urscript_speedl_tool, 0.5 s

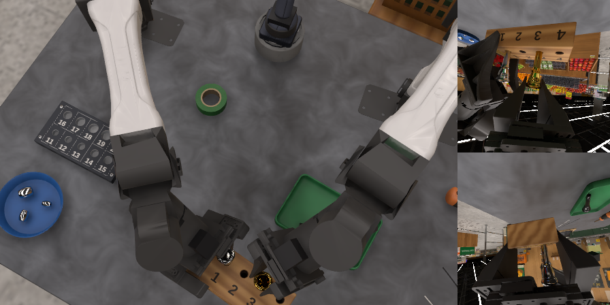R -30 833 113, 57 70 -43, 58 2 82, 70. L 42 760 78, -71 56 -42, 49 -3 -87, 26. Camera 943, -1 94 34, 100 1 0

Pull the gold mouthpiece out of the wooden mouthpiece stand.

speedl(in_tool([-0.047, -0.019, -0.019, 0.07, -0.10, -0.05]), a=5) # right
rq_move(52) # right
speedl(in_tool([-0.071, 0.015, -0.040, -0.10, -0.07, 0.14]), a=5) # left
rq_move(201) # left
